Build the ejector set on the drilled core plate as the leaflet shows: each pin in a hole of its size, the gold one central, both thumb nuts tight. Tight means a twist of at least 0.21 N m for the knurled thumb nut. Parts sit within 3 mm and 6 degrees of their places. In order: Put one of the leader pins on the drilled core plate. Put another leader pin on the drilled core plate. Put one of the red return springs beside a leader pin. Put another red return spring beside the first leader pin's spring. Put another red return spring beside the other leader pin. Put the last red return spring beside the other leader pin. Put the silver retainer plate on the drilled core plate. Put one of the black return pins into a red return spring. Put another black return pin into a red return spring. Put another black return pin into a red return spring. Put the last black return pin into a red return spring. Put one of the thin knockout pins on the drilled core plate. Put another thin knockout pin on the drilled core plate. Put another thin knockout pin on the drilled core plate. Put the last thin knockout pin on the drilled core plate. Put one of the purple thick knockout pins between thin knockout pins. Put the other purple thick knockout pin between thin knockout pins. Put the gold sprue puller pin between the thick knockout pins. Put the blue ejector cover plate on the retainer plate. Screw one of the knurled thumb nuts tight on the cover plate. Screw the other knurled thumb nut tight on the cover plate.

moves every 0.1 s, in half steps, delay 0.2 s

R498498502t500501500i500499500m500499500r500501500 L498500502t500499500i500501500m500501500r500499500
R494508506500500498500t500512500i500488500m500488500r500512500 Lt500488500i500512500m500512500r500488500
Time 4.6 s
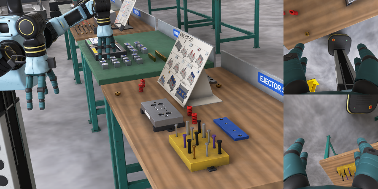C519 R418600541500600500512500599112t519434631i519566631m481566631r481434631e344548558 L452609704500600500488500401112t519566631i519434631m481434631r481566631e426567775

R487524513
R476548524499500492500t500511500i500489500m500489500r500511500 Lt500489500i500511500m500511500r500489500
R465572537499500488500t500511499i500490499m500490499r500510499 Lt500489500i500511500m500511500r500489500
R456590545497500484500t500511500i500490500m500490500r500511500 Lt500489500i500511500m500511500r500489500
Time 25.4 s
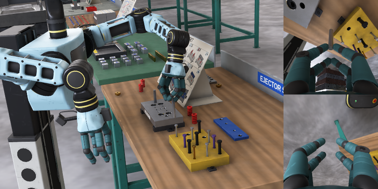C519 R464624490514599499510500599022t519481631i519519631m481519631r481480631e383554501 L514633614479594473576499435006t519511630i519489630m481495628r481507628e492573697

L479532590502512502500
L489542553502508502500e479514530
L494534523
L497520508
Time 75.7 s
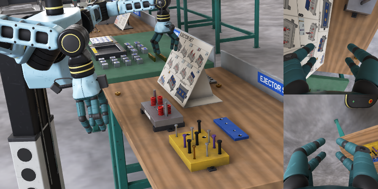C519 R465600490514599499511500599022t519481631i519519631m481519631r481480631e383530501 L519611721500600500409500459071t519544631i519456631m481456631r481544631e444562734

R498448500e500448500 L498450500e500448500
R498448500e500448500 L498448500e500448500
R498448500e500448500 L498448500e500448500
R498448500e500448500 L498446500e500448500
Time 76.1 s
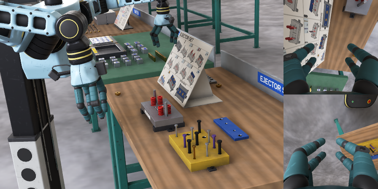C519 R465592490514599499511500599022t519481631i519519631m481519631r481480631e383522501 L519603721500600500409500459071t519544631i519456631m481456631r481544631e444554734

R498452500e500450498 L498450500e500450500
R496462498e502450496 L498460500e500450500
R498476500e502464498
Re500480498 L498488500
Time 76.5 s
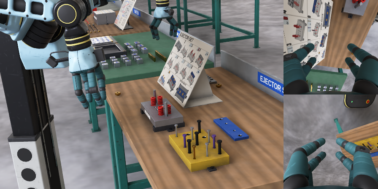C519 R465584490514599499511500599022t519481631i519519631m481519631r481480631e383513501 L519595721500600500409500459071t519544631i519456631m481456631r481544631e444545734

R498496500
hold
hold
hold
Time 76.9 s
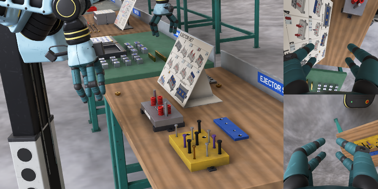C519 R465582490514599499511500599022t519481631i519519631m481519631r481480631e383511500 L519593721500600500409500459071t519544631i519456631m481456631r481544631e444543734

B501503499
B503510497
B505521494
B507531491
B510539488
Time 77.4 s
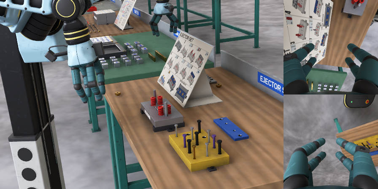C519 R464582491514599499511499599022t519481631i519519631m481519631r481480631e384511505 L520592722500600501409500460071t519544631i519456631m481456631r481544631e446543737

B513546486
B514553484
B515559482
B516562481
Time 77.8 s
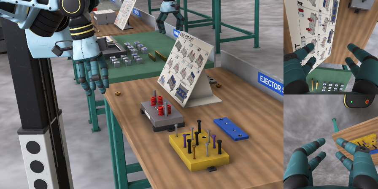C519 R467582507514599498515500599022t519481631i519519631m481519631r481480631e386511524 L531593735500600500407500463071t519544631i519456631m481456631r481544631e458543754

L498500502 B517563481
B517563481
B517562481
B516560482
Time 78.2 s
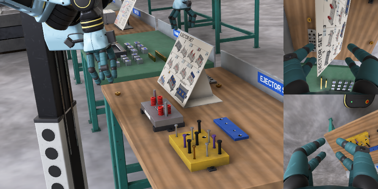C519 R471582529514599497520500598022t519481631i519519631m481519631r481480631e391511550 L547593753500600500405500468071t519544631i519456631m481456631r481544631e476543776

B514555483
B513549485
B511541488
B509533490
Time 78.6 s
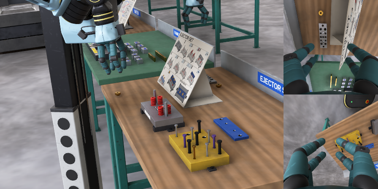C519 R477581552513599496526500597022t519481631i519519631m481519631r481480631e397511574 L566593772500600500404500473071t519544631i519456631m481456631r481544631e493543795

B506524493
B503514496
hold
hold
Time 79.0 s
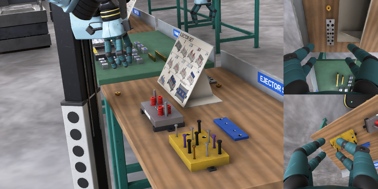C519 R479581560513599496528500596022t519481631i519519631m481519631r481480631e400511585 L573593778500600500403500475071t519544631i519456631m481456631r481544631e501543804

hold
hold
hold
hold
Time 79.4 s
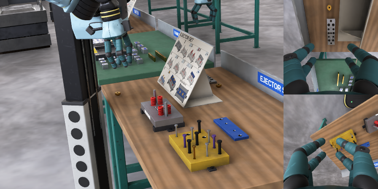C519 R479582559513599496528500596022t519481631i519519631m481519631r481480631e400511585 L572593777500600500403500476071t519544631i519456631m481456631r481544631e501543804

hold
hold
hold
hold
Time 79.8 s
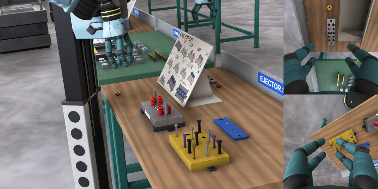C519 R479581560513599496528500596022t519481631i519519631m481519631r481480631e400511585 L573593778500600500403500476071t519544631i519456631m481456631r481544631e501543804

hold
hold
L498526502
L496558504
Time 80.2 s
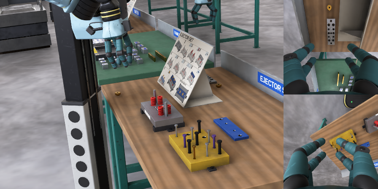C519 R479582560513599496528500596022t519481631i519519631m481519631r481480631e400511585 L573593778500600500403500476071t519544631i519456631m481456631r481544631e501543804

L494602506
L493636509
L493660509500498500500
L493672509
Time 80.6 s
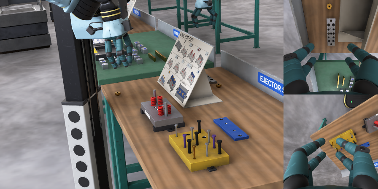C519 R479582560513599496528500596022t519481631i519519631m481519631r481480631e400511585 L573603779500600500403500475072t519544631i519456631m481456631r481544631e501544804

L493676511
L493676511
L493674509500498496500
L492666507e565534461
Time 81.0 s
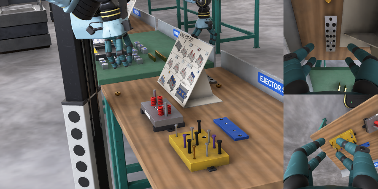C519 R479582560513599496528500596022t519481631i519519631m481519631r481480631e400511585 L572631780498600500403499474072t519544631i519456631m481456631r481544631e507547801

L492640505
L496606504
L498564502
hold
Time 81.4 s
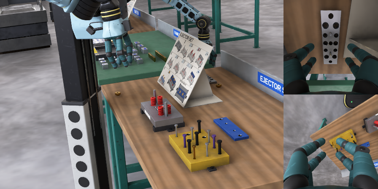C519 R479582560513599496528500596022t519481631i519519631m481519631r481480631e400511585 L571659781499600500404499474072t519544631i519456631m481456631r481544631e517552795

hold
hold
hold
L498500500
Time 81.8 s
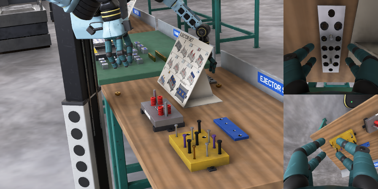C519 R479582560513599496528500596022t519481631i519519631m481519631r481480631e400511585 L571663781500600500404500474072t519544631i519456631m481456631r481544631e519554793

L498504500
L498512500
L498520500
L496530498
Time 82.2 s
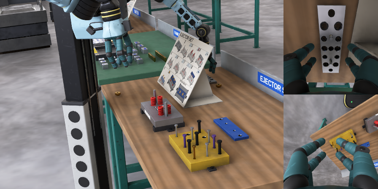C519 R479582560513599496528500596022t519481631i519519631m481519631r481480631e400511585 L571664781500600500404500474072t519544631i519456631m481456631r481544631e519554793

L498534500
L498532500
L498522500
hold
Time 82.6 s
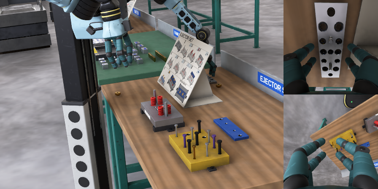C519 R479582560513599496528500596022t519481631i519519631m481519631r481480631e400511585 L571669781500600500404500474072t519544631i519456631m481456631r481544631e521557791

hold
L498500500
Lt500490500i500505500m500505500r500495500
hold
Lt500495500i500505500
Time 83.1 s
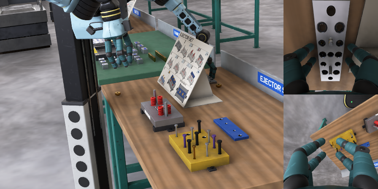C519 R479582560513599496528500596022t519481631i519519631m481519631r481480631e400511585 L571671781500600500404500474069t519543631i519457631m481457631r481543631e521558790

Lt500497500i500505500m500505500r500495500
Li500505500m500505500r500495500
Lt500499500i500501500m500501500r500499500
Lt500490498i500514498m500514498r500487498
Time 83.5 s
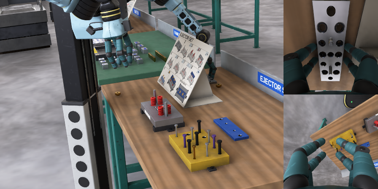C519 R479582560513599496528500596022t519481631i519519631m481519631r481480631e400511585 L571671781500600500404500474058t519536631i519462631m481462631r481538631e521558790

Lt500485497i500521496m500520496r500480496
Lt500480495i500529492m500529492r500471492
Lt500476494i500535489m500534489r500466490
Lm500535489
Li500535489r500466489
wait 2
L500476500
L500450502
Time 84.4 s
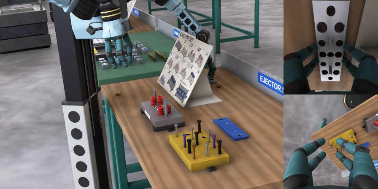C519 R479582560513599496528500596022t519481631i519519631m481519631r481480631e400511585 L571671781500600500403500474051t519533630i519466631m481466631r481534631e521558790

L504406502
L506370502
L510336501
L514324501
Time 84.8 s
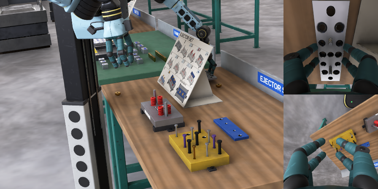C519 R480581560513599496528500596022t519481631i519519631m481519631r481480631e400511585 L572660782500600500404500474051t519533630i519466631m481466631r481534631e517553795

L516320503
L518326503
L518328503
L514330499
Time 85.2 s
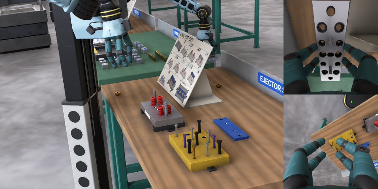C519 R479581560513599496528500596022t519481631i519519631m481519631r481480631e400511585 L575633782501600500403501474051t519533630i519466631m481466631r481534631e507546801

L505338486
L494348468
L477370442
L463392417
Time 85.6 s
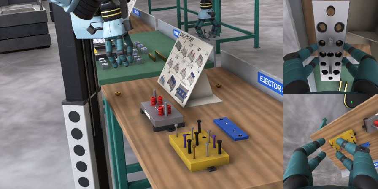C519 R479581560513599496528500596022t519481631i519519631m481519631r481480631e400511585 L576607781501600500404501474051t519533630i519466631m481466631r481534631e503544803

L447422390
L434446371500502502500
L425468357
L418484352
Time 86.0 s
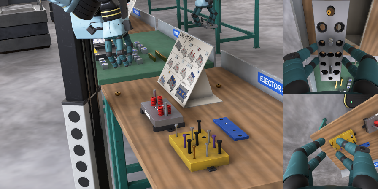C519 R479581560513599496528500596022t519481631i519519631m481519631r481480631e400511585 L568593763501600501403501474051t519533630i519466631m481466631r481534631e503543803

L416492350
Re502500500 L416496350e554486474
L416498350e569480463
L416498350e580474452
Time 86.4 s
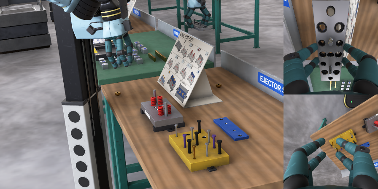C519 R479582560513599496528500596022t519481631i519519631m481519631r481480631e400511585 L556593739500600501403500474051t519533630i519466631m481466631r481534631e509542800

L416500350e593476435
L414502352e600476416
L414508352e603476400
L414516354e601480378
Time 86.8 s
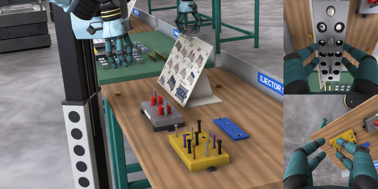C519 R479582560513599496528500596022t519481631i519519631m481519631r481480631e400511585 L545594718500600501403500474051t519533630i519466631m481466631r481534631e523538790

L415528356e595490360
L415538358e585500349
L415550362e570512340
L418562368e551524334
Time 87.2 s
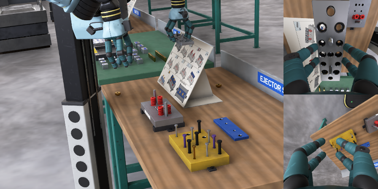C519 R479582560513599496528500596022t519481631i519519631m481519631r481480631e400510585 L530599691500600501403500474051t519533630i519466631m481466631r481534631e539536769

L420574374496502500500e533536335
L422584380e520546342
L425594387
L430604397
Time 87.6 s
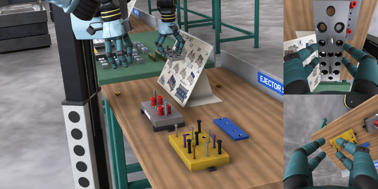C519 R479582560513599496528500596022t519481631i519519631m481519631r481480631e400511585 L520611673500600502403500475051t519533630i519466631m481466631r481534631e547541742

L439616414
L451622432
L467610456
L480586477
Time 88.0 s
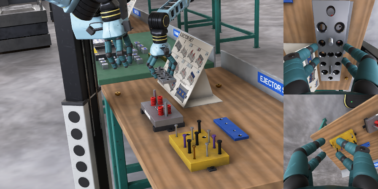C519 R479582559513599496528500596022t519481631i519519631m481519631r481480631e400511585 L510630658500600501403500475051t519533630i519466631m481466631r481534631e544552722

L490550495
L494522500
hold
hold
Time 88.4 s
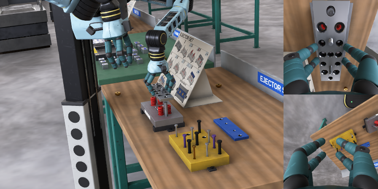C519 R479582560513599496528500596022t519481631i519519631m481519631r481480631e400511585 L508642655500600500403500475051t519533630i519466631m481466631r481534631e541559718

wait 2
L498496502
L498498502
L498502502
hold
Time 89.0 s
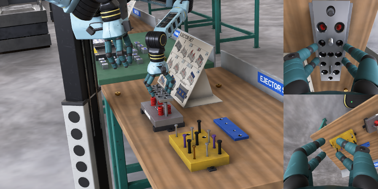C519 R479582560513599496528500596022t519481631i519519631m481519631r481480631e400511585 L508642654500600500403500475051t519533630i519466631m481466631r481534631e541559717

L496500502
L496500502
L496500504
L498500504
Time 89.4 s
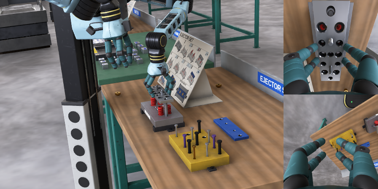C519 R479582560513599496528500596022t519481631i519519631m481519631r481480631e400511585 L507643654500600500403500475051t519533630i519466631m481466631r481534631e541560717

L498502502
L498504502
L498506502
L498506502
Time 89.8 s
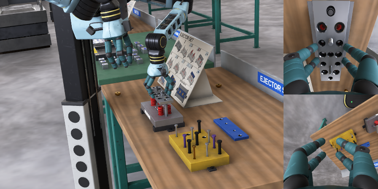C519 R479582560513599496528500596022t519481631i519519631m481519631r481480631e400511585 L507644655500600500403500475051t519533630i519466631m481466631r481534631e541561717

L498506502
L498506502
L498508502
L498508504
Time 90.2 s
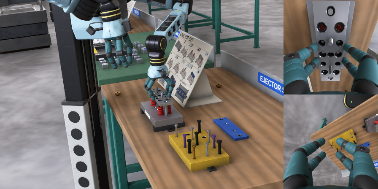C519 R479582560513599496528500596022t519481631i519519631m481519631r481480631e400511585 L507647654500600500403500475051t519533630i519466631m481466631r481534631e540562717

L498508504
L498506502
L498506502
hold
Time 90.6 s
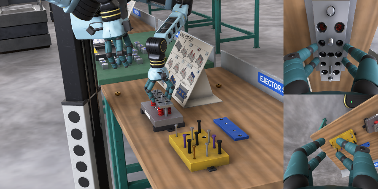C519 R479582560513599496528500596022t519481631i519519631m481519631r481480631e400511585 L507649655500600500403500475051t519533630i519466631m481466631r481534631e540563717

L498500502
hold
hold
hold
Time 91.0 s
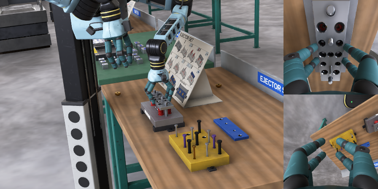C519 R479582560513599496528500596022t519481631i519519631m481519631r481480631e400511585 L507650654500600500403500475051t519533630i519466631m481466631r481534631e540563716

R515510513500496498500 L498500502502500500500t500488498i500519496m500518496r500482496
R536522525500490498500 Lt500499500i500499500m500501500r500501500
R566540545500482496500 Lt500502500i500498500m500498500r500502500
R591556559498474494500 Lt500504500i500497500m500497500r500504500
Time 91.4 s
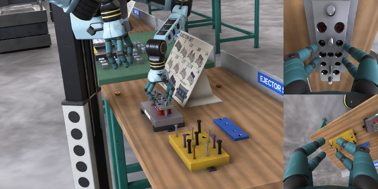C519 R482584562514599497525500597022t519481631i519519631m481519631r481480631e402511583 L507650654500600501403500475054t519534631i519464631m481464631r481535631e540564716

R608566570497466490500 Lt500509500i500493500m500493500r500508500
R614572577499460488500e591578407 L500496502i500492500m500492500r500508500
R616572579501454486500 L498476504500498500500i500495500m500495500r500505500
R619574581501452484500 L498450504500492500500t500493500i500507500m500507500r500493500
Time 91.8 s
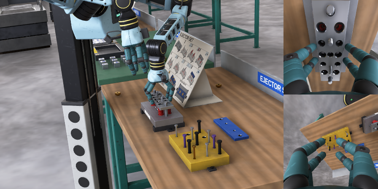C519 R497593570517598498509500600022t519481631i519520631m481520631r481480631e414517570 L507650654500600501403500475067t519542631i519458631m481458631r481541631e539563716

R619574581501452484500 L503410514500482500500t500487500i500513500m500512500r500487500
R619574581503452484500 L512380525500470500500t500487500i500512500m500512500
R619574581503452484500 L526364546502460500500t500490500i500512500m500512500r500490500
R619574581503454486500 L537362565502452502500i500509499m500510499r500491499
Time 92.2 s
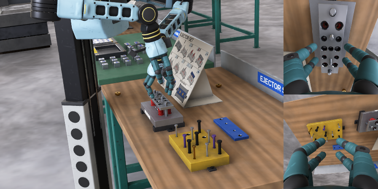C519 R517606583524597505482499598023t519481631i519520631m481520631r481480631e431540558 L508638656500600500406500467049t519532631i519466631m481466631r481532631e542558719

R617572579503458486500 L549370584504446502500i500504500m500504500r500496500
R610568576501464488500 L558378596504442502500t500493499i500510498m500510498r500490498
R589556563501472490500 L564388603504438502500t500486496i500520494m500520494r500480494
R568542547499480492500 L569394607504436504500t500501501i500499501m500499501r500501501
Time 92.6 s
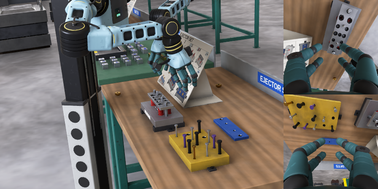C519 R538619596528595515457499590023t519481631i519520631m481520631r481480631e449565560 L517615669499600500421500439030t519523630i519477630m481477630r481522630e547546735

R538524529 L573404609504432504500i500493502m500493502
L577412610504430504500t500508502
R504502506 L583424614504430504500r500506501
L589436617504430504500e443478621
